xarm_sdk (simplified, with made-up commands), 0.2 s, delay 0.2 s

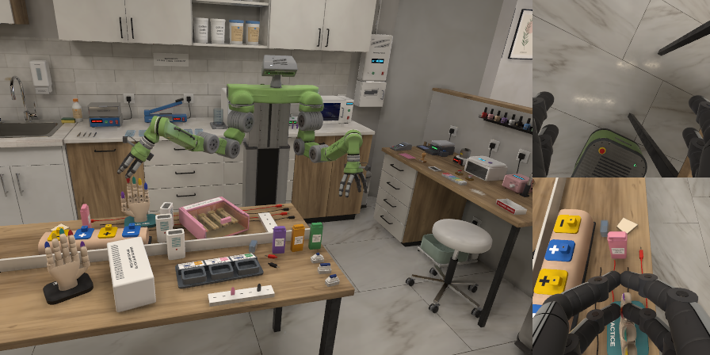R 472 -755 254, 5 -63 -78, -100 -8 -1, 0, tips 19 -7 146, 18 6 146, -18 8 146, -18 -8 146. L 542 282 141, 27 2 -96, 45 -89 10, 126, tips 18 74 147, 18 -74 147, -18 -74 147, -18 74 147. Base. Camera 1972 -502 836, -90 22 -38, 22 97 5
right.set_servo_cartesian([471.7, -755.1, 254.3, -179.4, -39.1, -86.0])
right.set_gripper_position(0)
right.move_thumb(18.7, -6.7, 146.3)
right.move_index(18.4, 6.2, 146.0)
right.move_middle(-18.4, 7.5, 146.4)
right.move_ring(-18.4, -7.9, 146.3)
left.set_servo_cartesian([541.8, 282.4, 140.8, 174.0, -14.3, 28.1])
left.set_gripper_position(850)
left.move_thumb(18.4, 74.0, 146.6)
left.move_index(18.4, -74.1, 146.5)
left.move_middle(-18.4, -74.1, 146.5)
left.move_ring(-18.4, 74.1, 146.5)
base.move(0.0, 0.0, 0.0)

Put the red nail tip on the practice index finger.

right.set_servo_cartesian([471.1, -754.6, 237.9, -179.4, -39.1, -86.1])
right.move_thumb(18.7, -3.8, 145.2)
right.move_index(18.4, 2.6, 144.5)
right.move_middle(-18.4, 2.3, 144.3)
right.move_ring(-18.4, -3.3, 144.2)
left.set_servo_cartesian([541.6, 282.1, 141.0, 173.9, -14.3, 28.1])
base.move(0.1, -0.2, 0.0)
